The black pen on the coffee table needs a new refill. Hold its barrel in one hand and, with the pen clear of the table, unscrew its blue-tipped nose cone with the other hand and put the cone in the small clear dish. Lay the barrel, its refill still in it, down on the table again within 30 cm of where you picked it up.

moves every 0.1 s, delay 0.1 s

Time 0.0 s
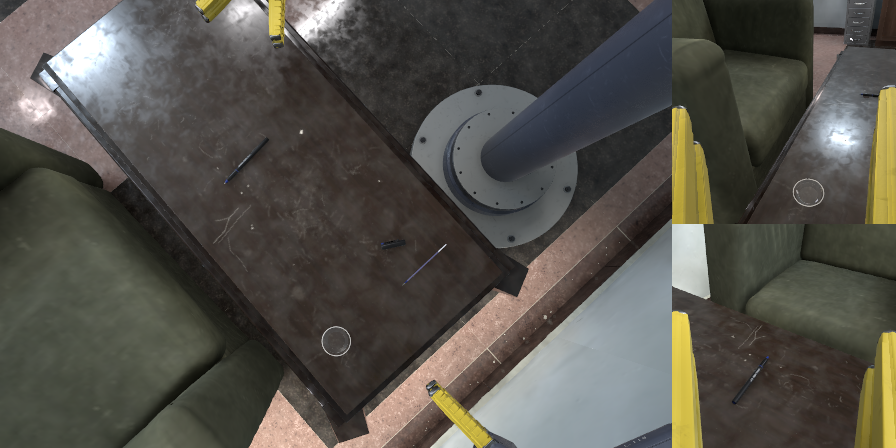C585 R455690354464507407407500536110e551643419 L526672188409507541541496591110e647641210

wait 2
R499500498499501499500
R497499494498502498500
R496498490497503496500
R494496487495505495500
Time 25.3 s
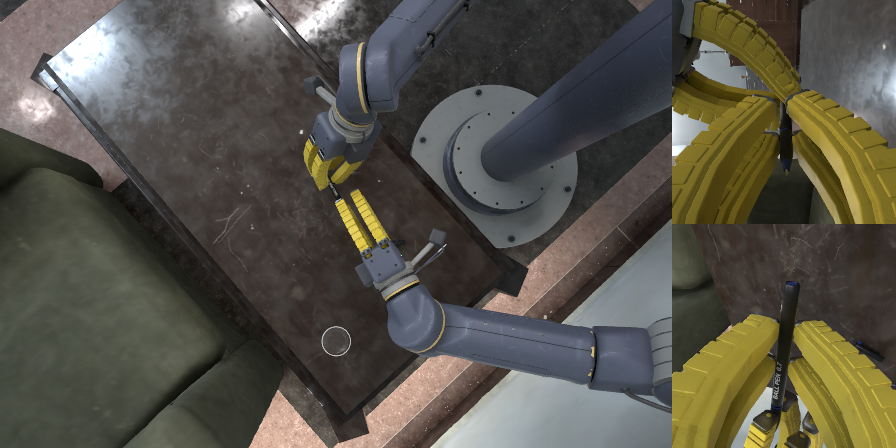C585 R494694289472589463584541536007e564654377 L504689278454521586528596491007e611644219

hold
L500500501499500502500
L500501501495502510500
L500503501489505521500
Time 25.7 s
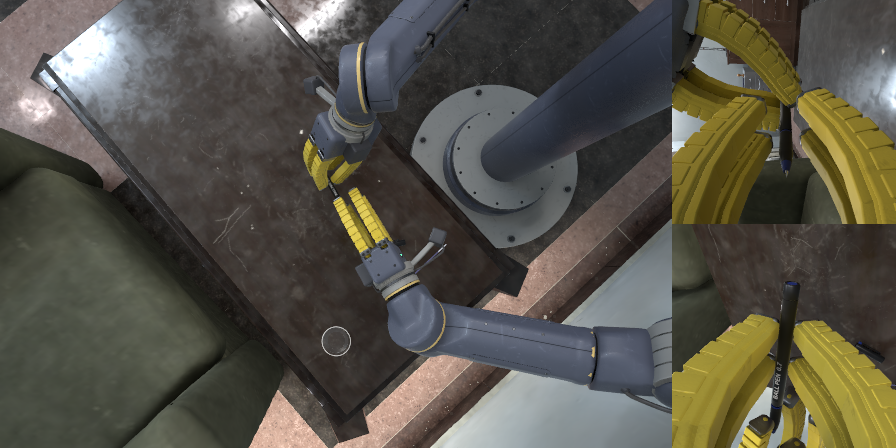C585 R493694289472589463584541536007e564654377 L504689278453521586527596491020e611644219

L499506500482508533500e499504509
L499507499477511543500e499505510
L499507497475512547500
L497505497475511548500
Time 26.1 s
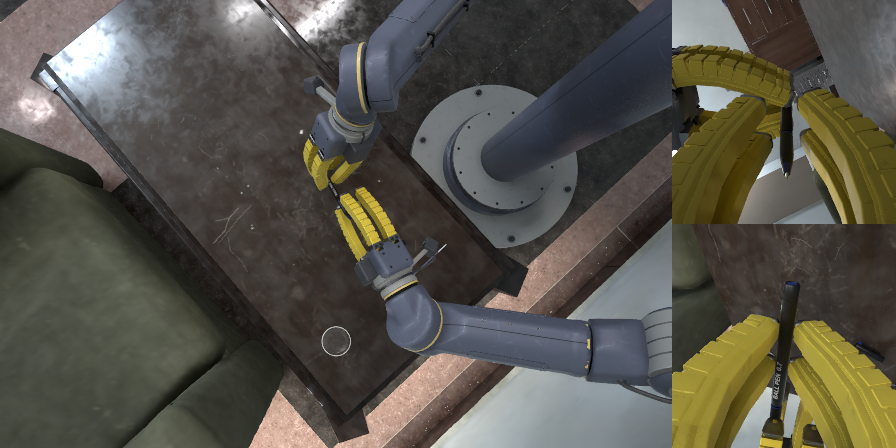C585 R493694289472589463584541536007e564654377 L504692278454521586473589464020e611645222

L496504497474511548500
L495504497474511548500
L495503496474511548500
L494502497474511548500
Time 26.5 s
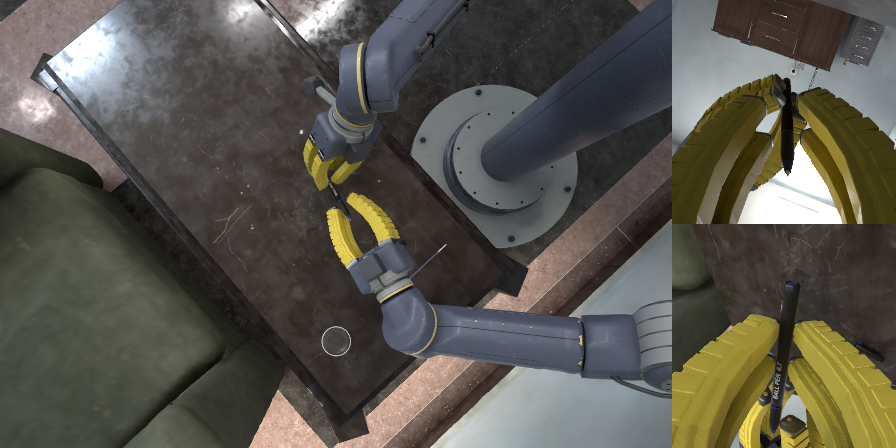C585 R493694289472589463584541536007e564654377 L502694276454520586420531449020e609646224

L494500497474511548500
L493498497474512548500e494500504
L494496497474512548500e495500504
L494496498475511547500
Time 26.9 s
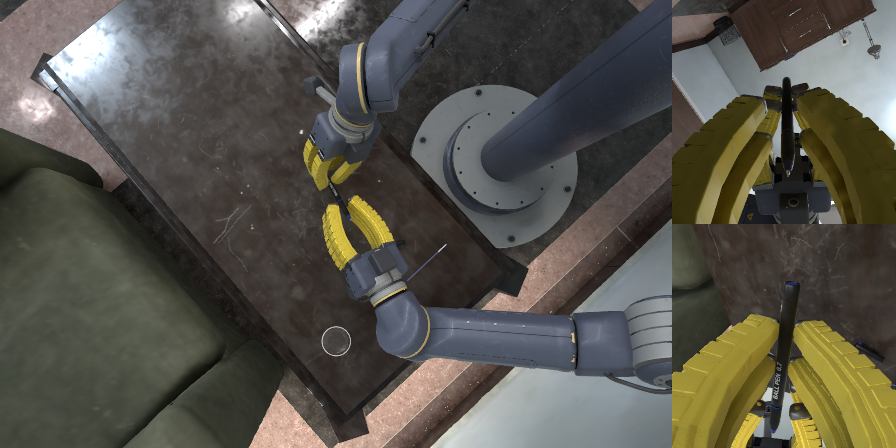C585 R493694289472589463584541536007e564654377 L500693275454521586418453467020e606646225

L496495499475511547500
L497494500474511548500
L498494500474511548500
L499494501475512548500
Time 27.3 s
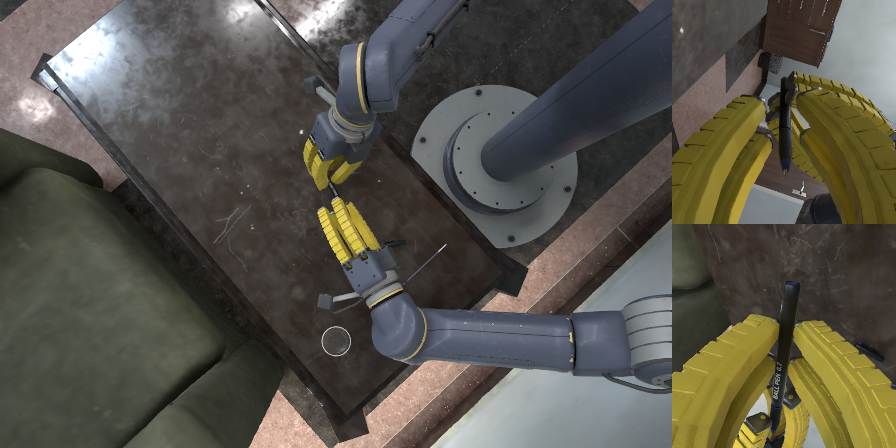C585 R493694289472589463584541536007e564654377 L498691275453521586469405506020e605646226

L500493502475512548500
L501493502474511548500
L503495502474511548500e506503502
L503495503475512548500e506503503
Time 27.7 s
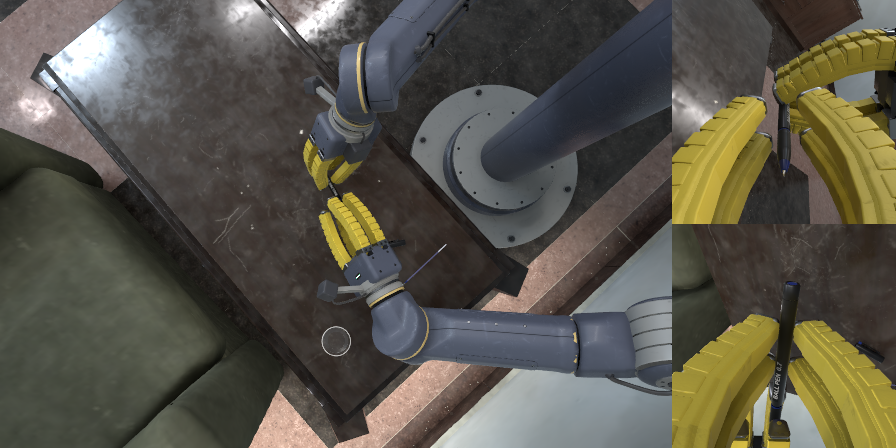C585 R493694289472589463584541536007e564654377 L498688275453521586540419542020e606646225

L504496504475512548500e506503502
L506497504475511548500e507502501
L506499503475511547500e508502501
L506500503474512548500e506502501
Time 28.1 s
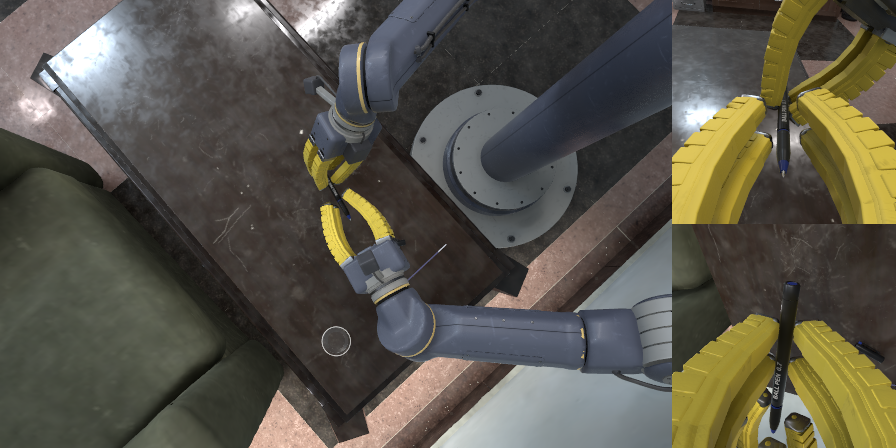C585 R493694289472589463584541536007e564654377 L500687277453520586585484550020e609647226

L506501503474512548500
L506502502476511546500
L504503501480509538500
L503503501485507528500
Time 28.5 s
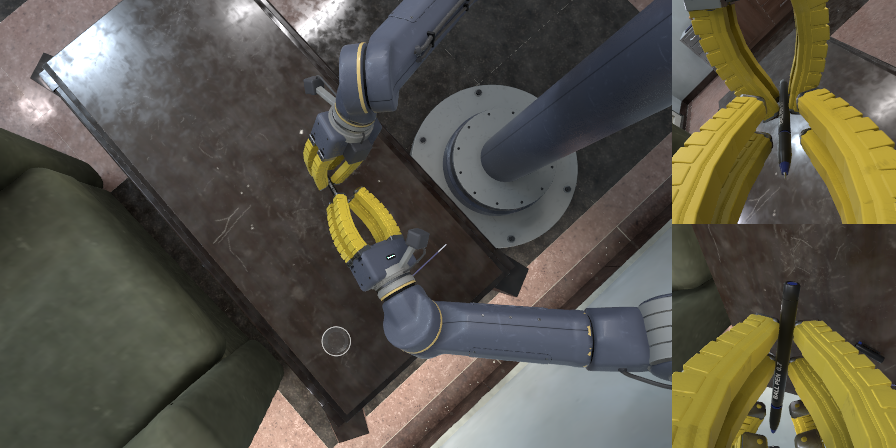C585 R493694289472589463584541536007e564654377 L503687278454521586577558527020e612648226

L502501501492504515500
hold
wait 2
L499500500500500500486
hold
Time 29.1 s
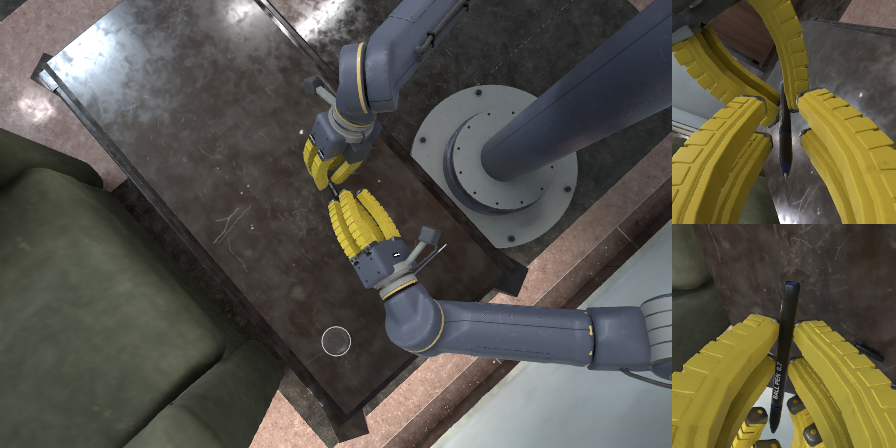C585 R493694289472589463584541536007e564654377 L503688278454521586565574517020e612648226

L500500500
hold
hold
hold
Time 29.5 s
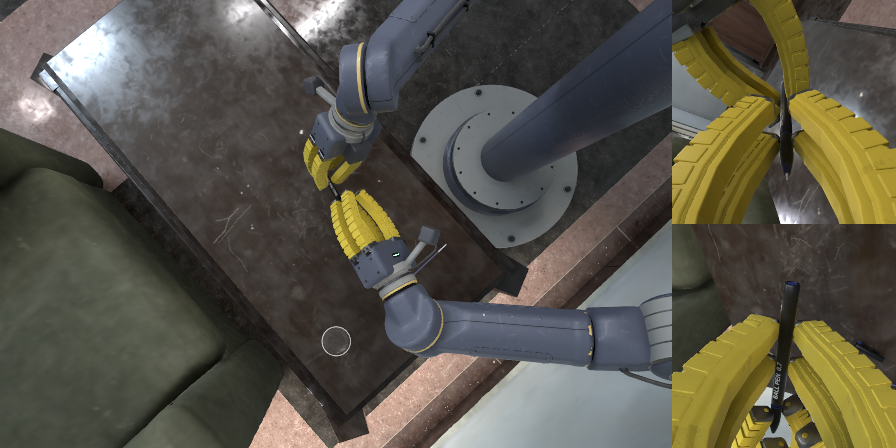C585 R493694289472589463584541536007e564654377 L503688278454521586565574517008e612648226

hold
L500501500500500500497
L499500500503498494500
L498498499509496482500
L497497499516493470500
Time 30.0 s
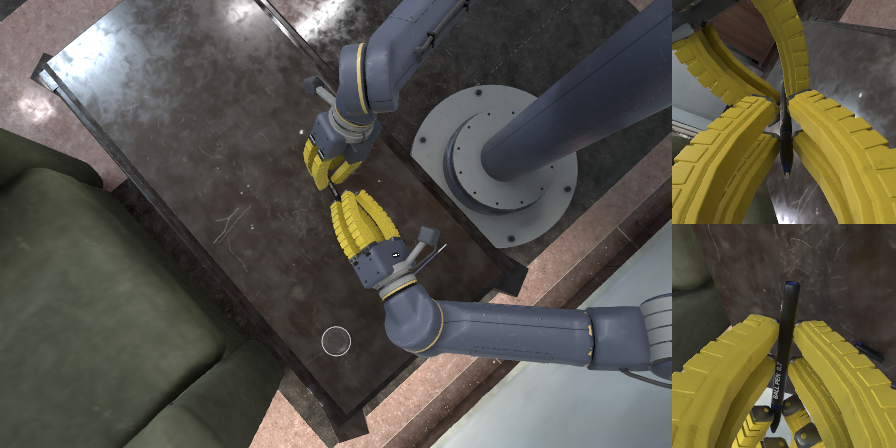C585 R493694289472589464584541536007e564654377 L503688278454521586567571519008e612648226

L495498498522490460500e496500501
L495499498524489455500e495500502
L494499497525489453500e494499500
L494500497525488452500e494498499
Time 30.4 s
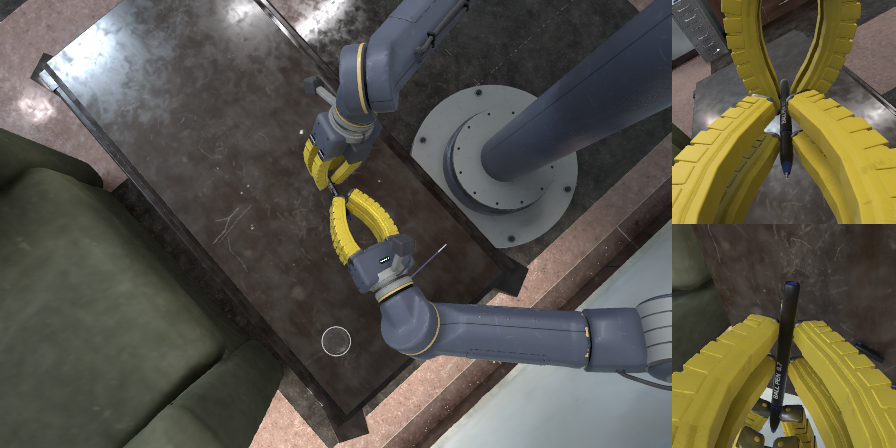C585 R493694289472589464584541536007e564654377 L501687277454521586588518543007e610647226

L495502497526488452500e494498500
L495504497526489452500e494498500
L496505497525489452500e494498501
L497506498525489452500
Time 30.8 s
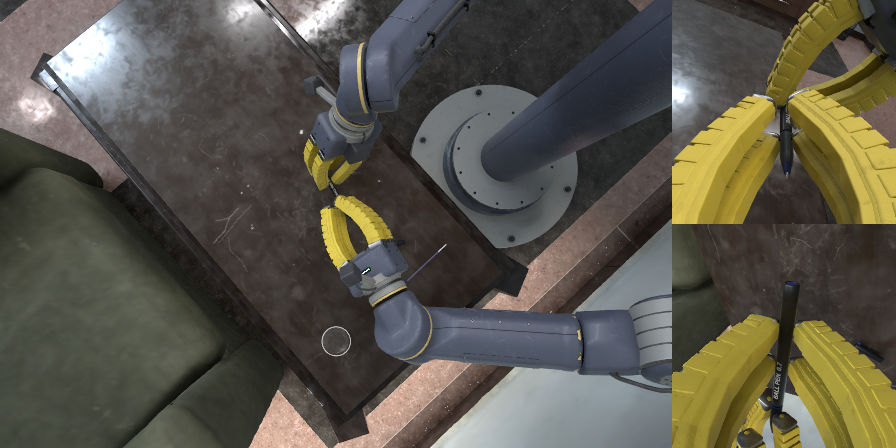C585 R494694289472589464584541536007e564654377 L499687275454520586565441549007e607646226

L499506499525488453500
L500507499525488452500
L501507500525489452500
L502507500525489453500
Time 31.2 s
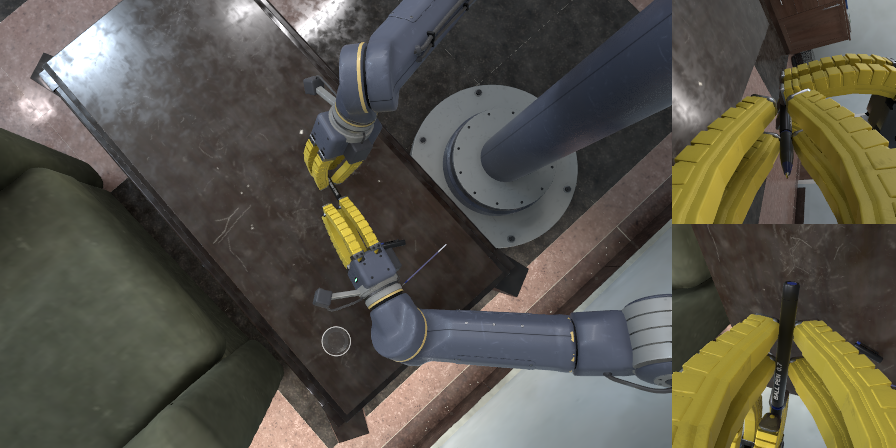C585 R494694289472589463583541536007e564654377 L498690274454521586500403523007e605646226

L503507501525489453500
L505506502525489452500
L505505502525489452500e505502501
L506504503525489452500
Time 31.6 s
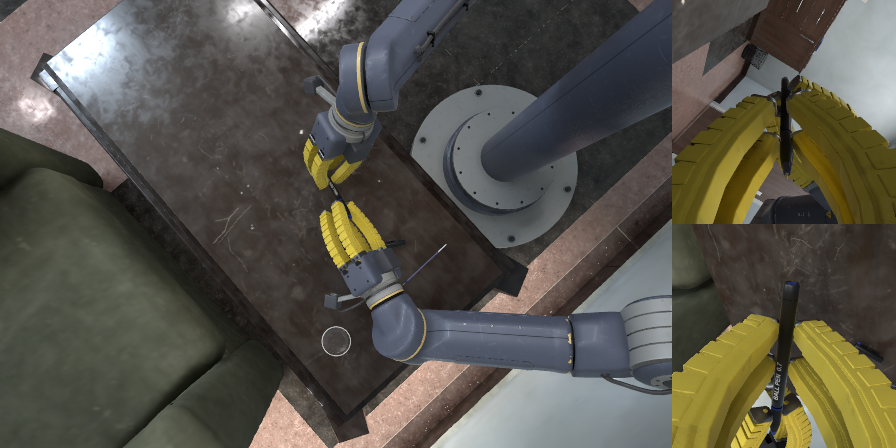C585 R493694289472589463584541536007e564654377 L499693274454521586435426483007e605645225

L507503503526488452500
L507501503525488453500
L507500504525489453500
L506498504526489452500
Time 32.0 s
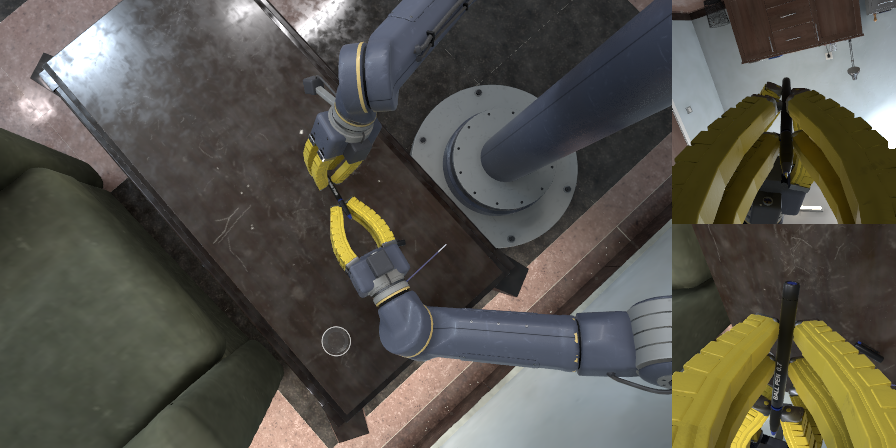C585 R493694289472589463584541536007e564654377 L501694275453521586412496453007e608646225

L505497504526489452500e505500497
L504496504525489453500e505500497
L504495503525489453500e504499495
L503494502526489452500e503497493
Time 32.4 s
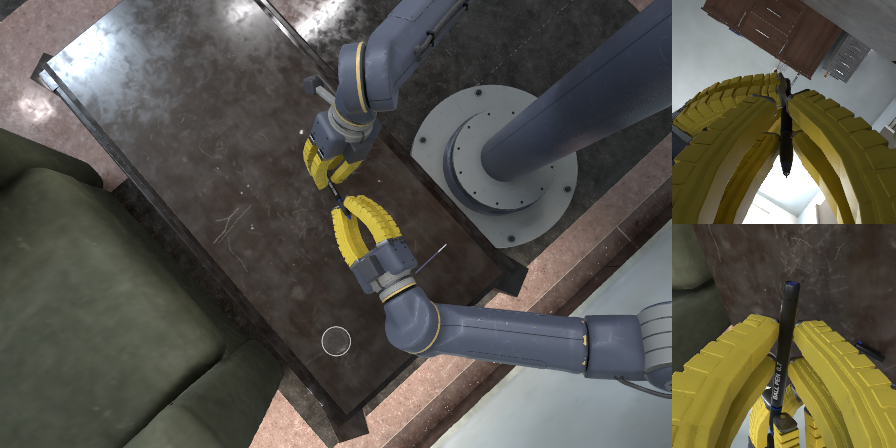C585 R493694289472589463584541536007e564654377 L504693277453521586445569453007e610646223

L501493502526489452500e501497493
L500494502523490458500
L499495501518492467500
L500497501512496479512
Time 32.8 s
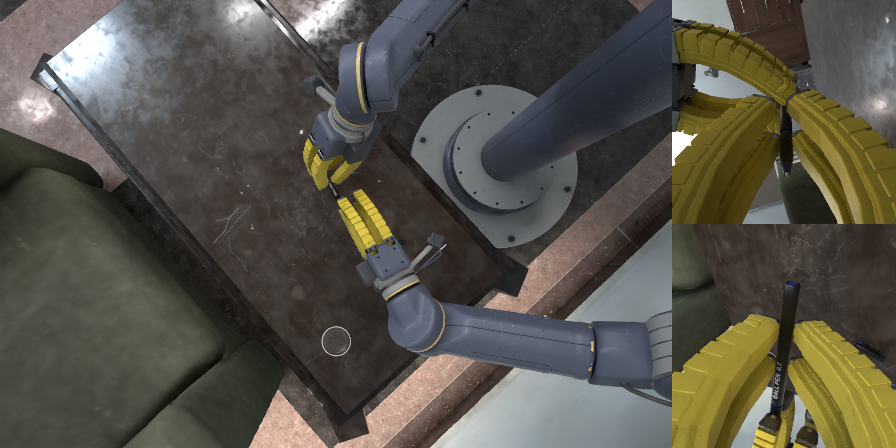C585 R493694289472589463584541535007e564654377 L504690278453521586510598482007e612645220

L500498500505498491500
hold
hold
hold
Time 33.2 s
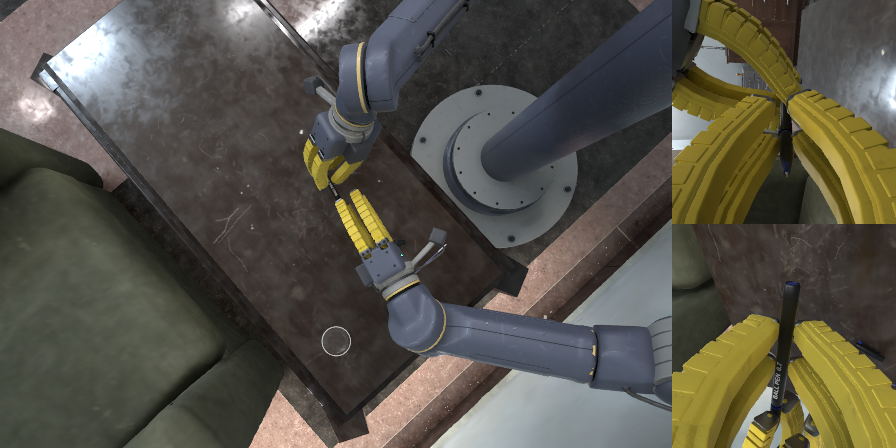C585 R493694289472589463584541536007e564654377 L504689278453521586530595493012e611644219

hold
L500501500497502505500
L500503500492504515500
L500504500486507527500
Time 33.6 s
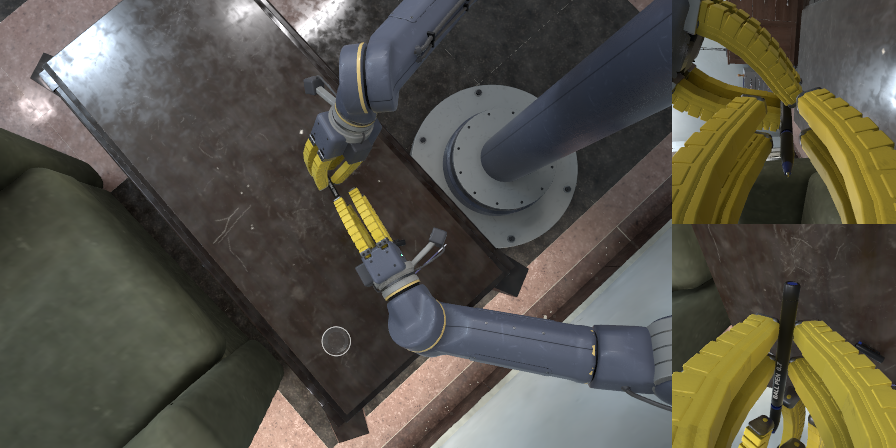C585 R493694289472589463584541536007e564654377 L504689278454521586527596491020e611644219

L500506499480509539500
L499506497476511545500
L498506497474511547500
L496505497474511548500e497503509
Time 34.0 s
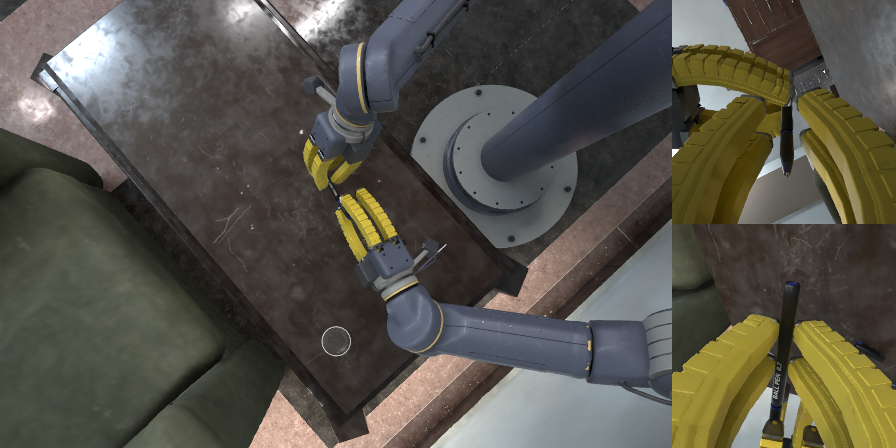C585 R493694289472589463584541536007e564654377 L504692277454521586474590464020e611645221

L496505497475511548500
L495504497474512548500
L494502496474511548500
L494500497474511548500
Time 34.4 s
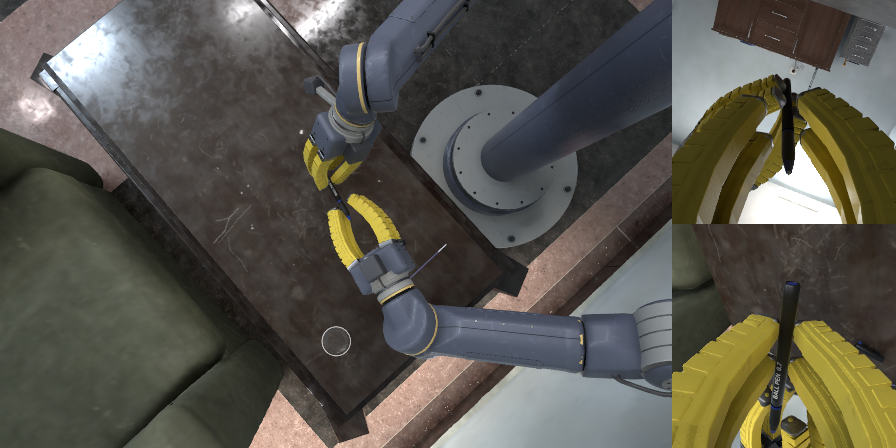C585 R493694289472589463584541536007e564654377 L503694276454521586420532449020e608646224

L494499497474511548500
L494497497474512548500
L494496498474512548500
L495496498475511548500e497501504
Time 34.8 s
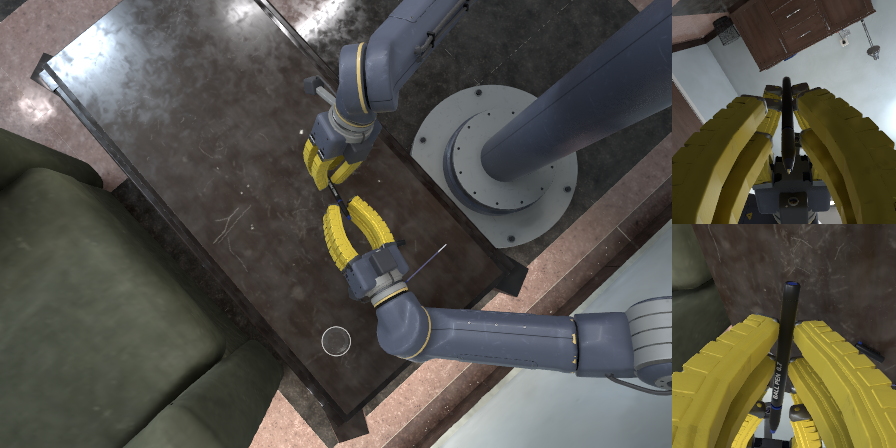C585 R493694289472589463584541536007e564654377 L500693275454521586418453467020e606646225

L496495499475511548500e499502504
L497494500474511548500e500501502
L498493501474511548500e501500500
L500493502474512548500e502501500
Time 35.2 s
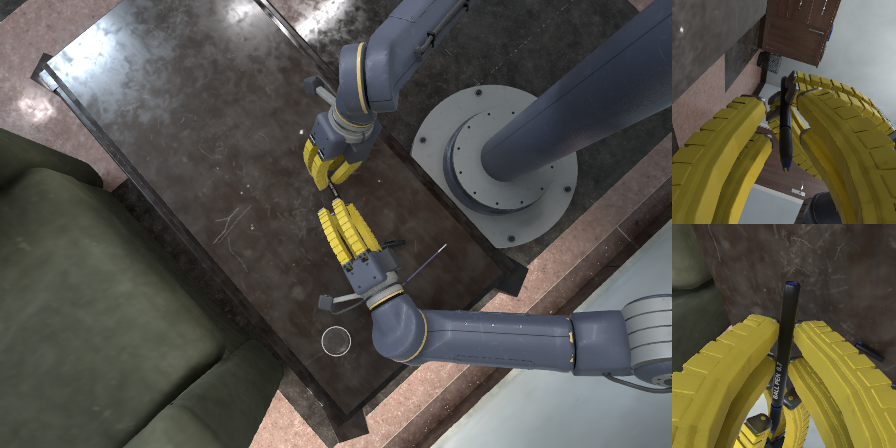C585 R493694289472589463584541536007e564654377 L498691274454521586469405506020e605646226

L500493502475512548500
L501494502475511547500
L503495503475511548500
L505496503475512548500
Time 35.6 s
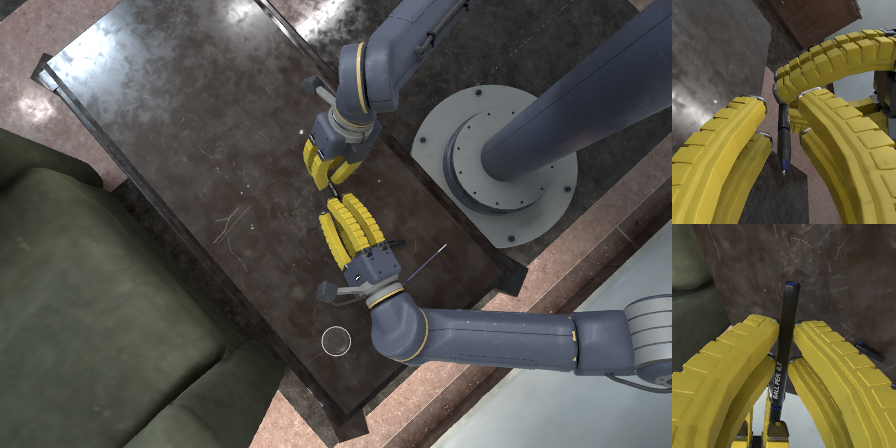C585 R493694289472589463584541536007e564654377 L498688275454521586540418541020e607646226

L505496504475512548500
L506498504474511548500
L506499503474511548500
L506501502475511547500e507503504
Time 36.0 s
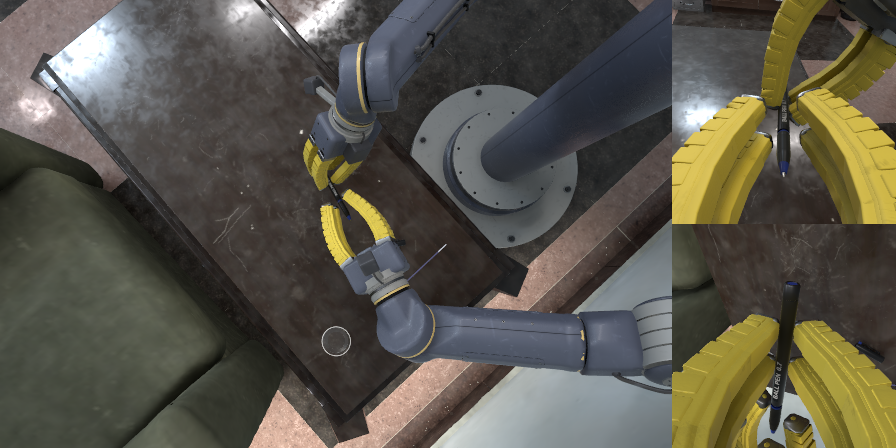C585 R493694289472589463584541536007e564654377 L500687277454521586585485550020e610647225

L506502503475512548500e506504505
L506503503477511542500
L503502501482508533500
L502502500489505521500
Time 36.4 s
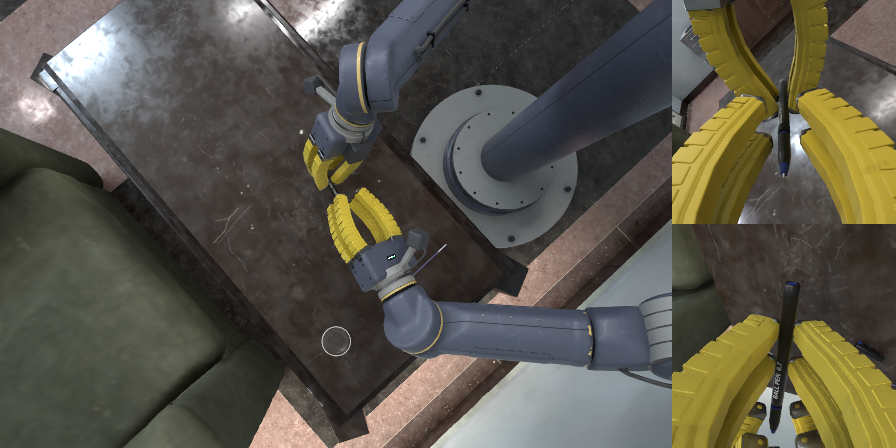C585 R493694289472589463584541536007e564654377 L503687278454521586577558527020e612648226

L501501500495502509500
L500500500499501502500
L500500500
hold
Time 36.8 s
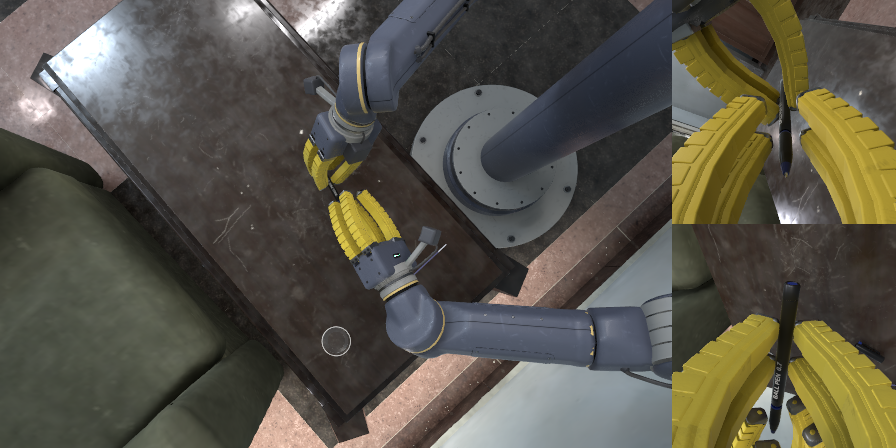C585 R493694289472589463584541536007e564654377 L503688278454521586565574517020e613648226

hold
L500500500500500500486
hold
hold
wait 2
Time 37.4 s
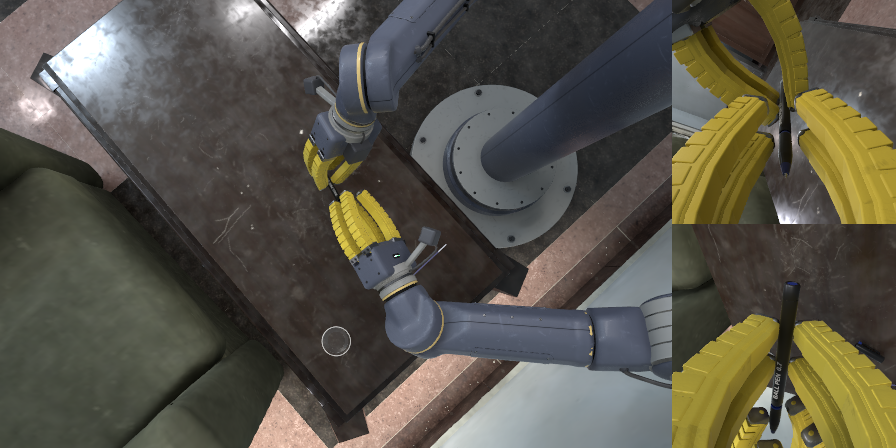C585 R493694289472589463584541536007e564654377 L503688278454521586565574517013e612648226

hold
hold
L500500500500500500497
hold
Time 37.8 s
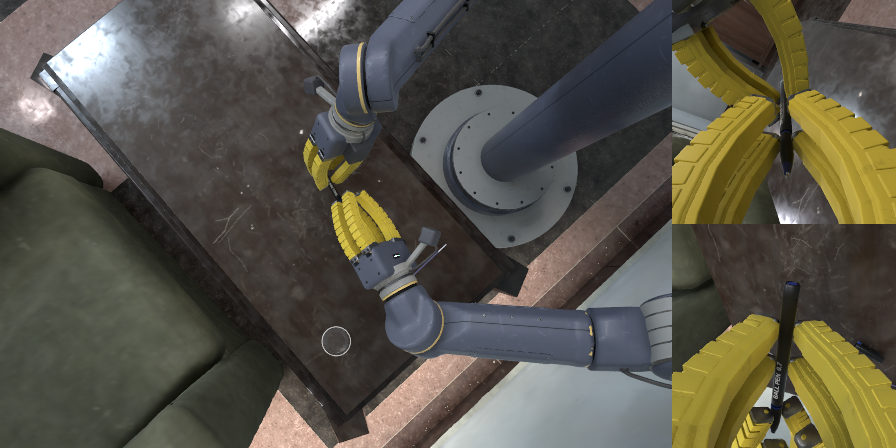C585 R493694289472589463584541536007e564654377 L503688278454521586565574517007e612648226

hold
L499500500503498494500
L498499500509495482500
L497498499516493470500
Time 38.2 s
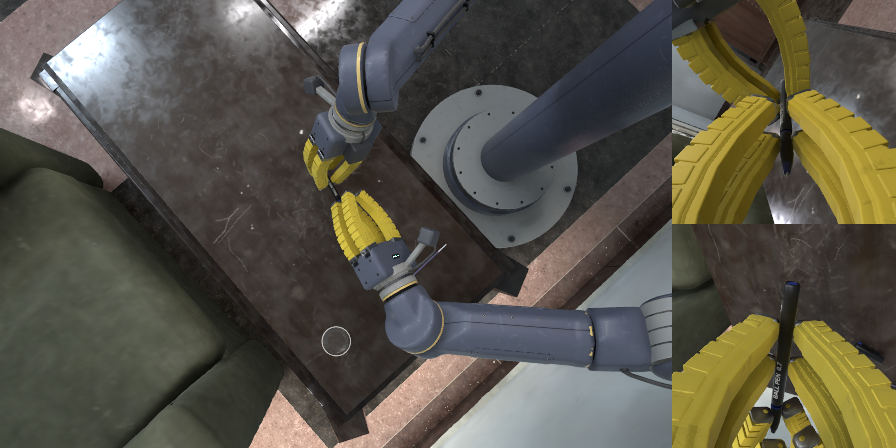C585 R493694289472589463584541536007e564654377 L503687278454521586570569521007e612648226

L495497498522491460500
L494498498525489454500e495499501
L494500498525488452500e495500502
L495501498525488452500e494499501
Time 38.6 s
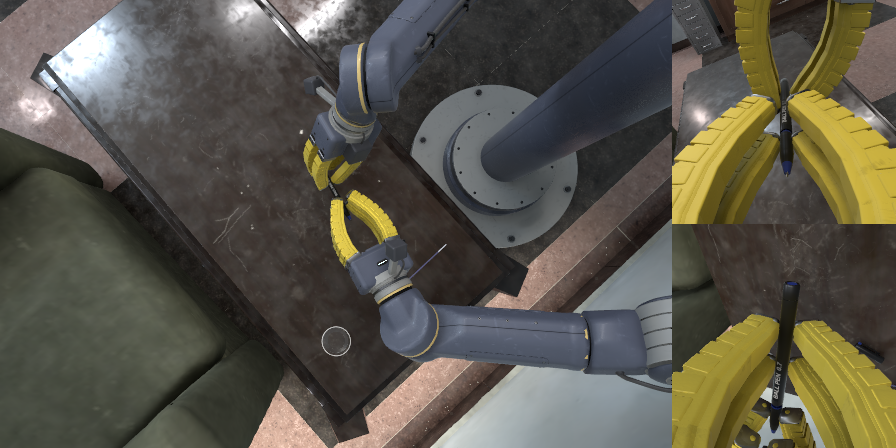C585 R494694289472589464584541536007e564654377 L501686277454521586589507546007e610647226

L495502497526488452500e494498500
L495504497526488452500e493499501
L496505498526489452500e494499501
L498506498526489452500e495499501
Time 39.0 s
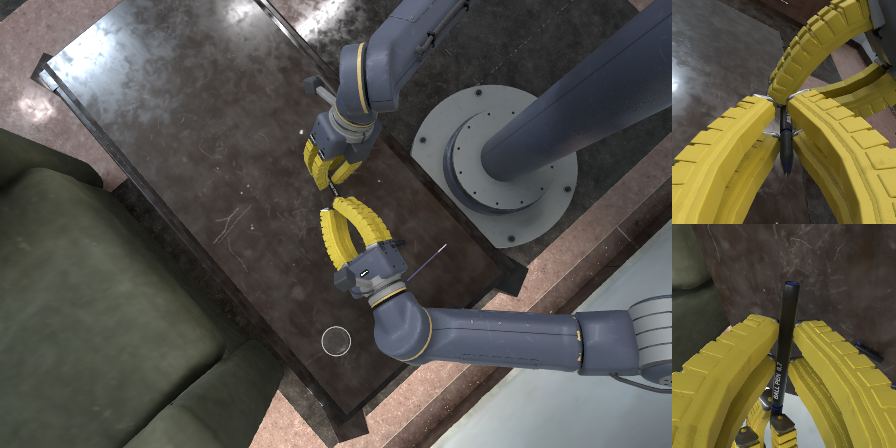C585 R494694289472589464584541536007e564654377 L498687275453520586558433547007e608646226

L499507499526489451500
L500507499525489451500
L501507500525488452500
L503507501525488452500
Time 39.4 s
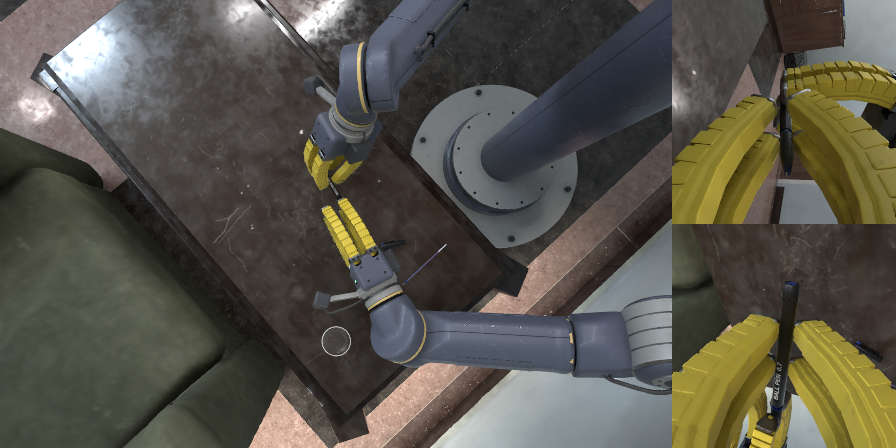C585 R494694289472589463584541536007e564654377 L498690274454521586489402517007e605646225

L504507501526489452500
L505506502526489452500e502501502
L506505503525489452500e504502502
L506504503525489452500
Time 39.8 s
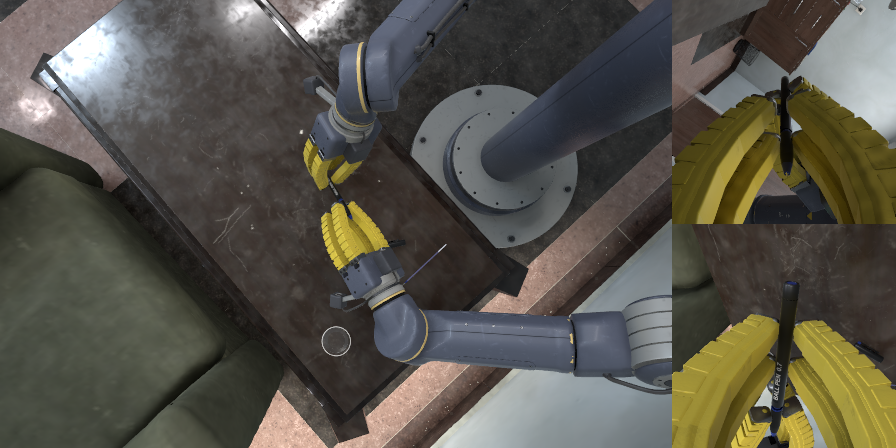C585 R494694289472589463584541536007e564654377 L499693274453520586428435476007e605646225

L506503504526489452500
L507501504526489452500
L507499504526489452500
L506498504525489452500
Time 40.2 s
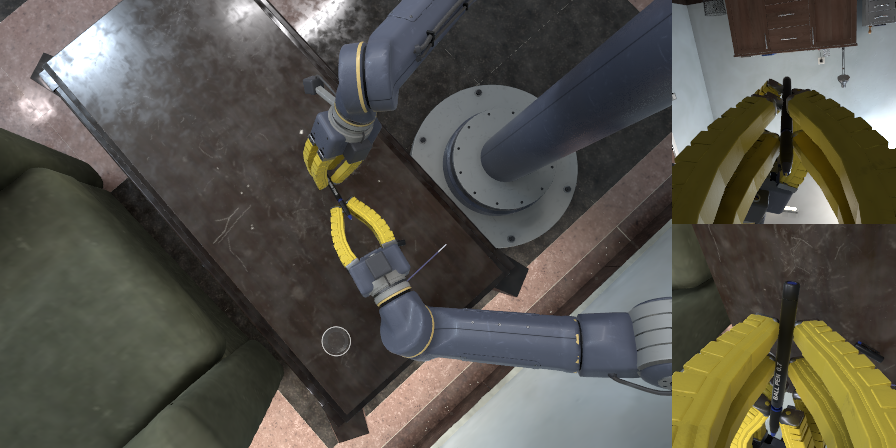C585 R493694289472589463584541536007e564654377 L502694275453520586413510451007e608646225

L505497504525489452500e506500497
L504495504526489452500e506500498
L504495503526489452500e505499496
L502495502523490457500
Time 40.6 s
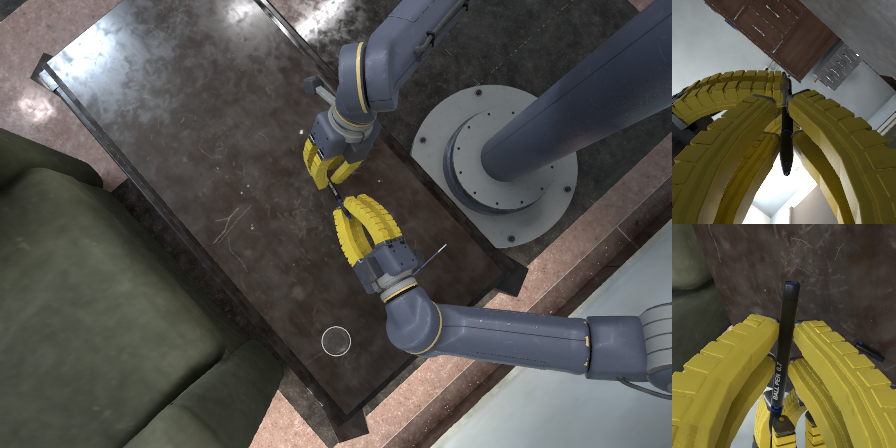C585 R493694289472589463584541535007e564654377 L504692277453520586455579457007e611646223

L501496502518492466500
L500496501511495479500
L501498499505498491500
L501499498
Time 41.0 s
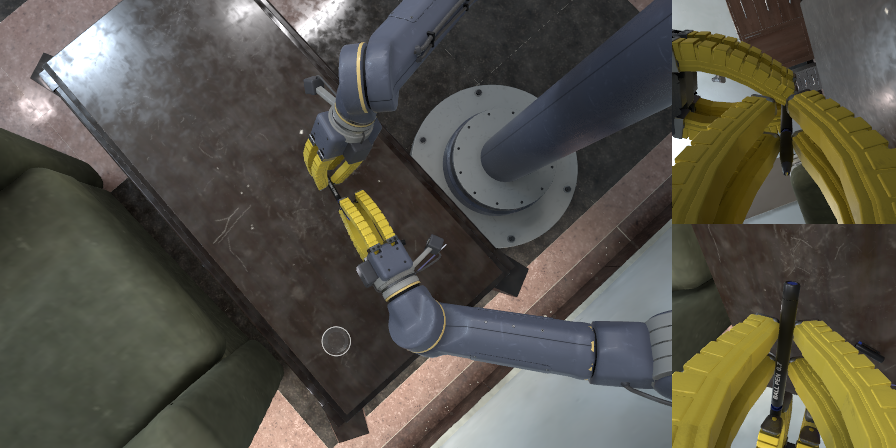C585 R493694289472589463584541535007e564654377 L505690277453521586497597475007e612645221

L501500497
L501500498
hold
hold
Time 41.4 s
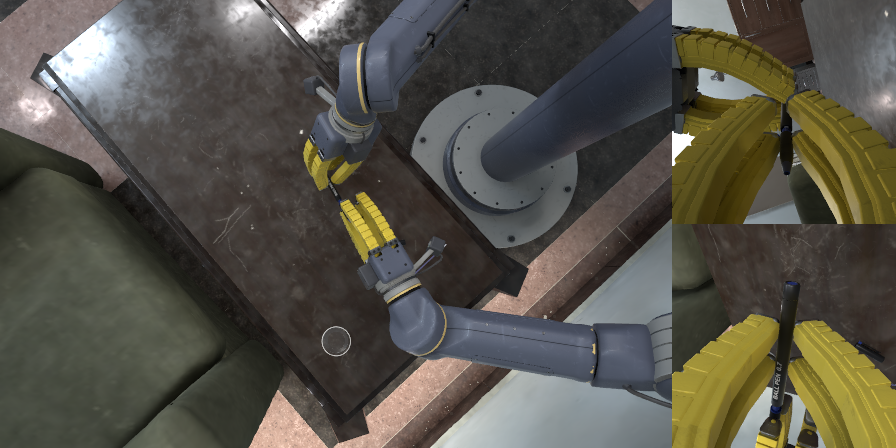C585 R493694289472589463584541536007e564654377 L505690277454521586498597475007e612645220

hold
L501499497
L503498494
L506497488
L509497482499500501500
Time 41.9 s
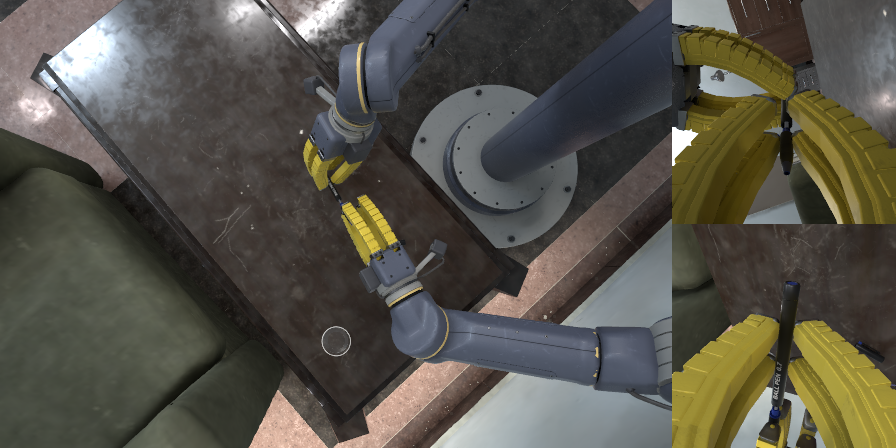C585 R493694289472589463584541536007e564654377 L506690275454521586498597475007e613645219

L512498475493501507500
R500501500 L512501470486503515500
R500503501 L508509469475506526500
R500506502 L503517469466509535500
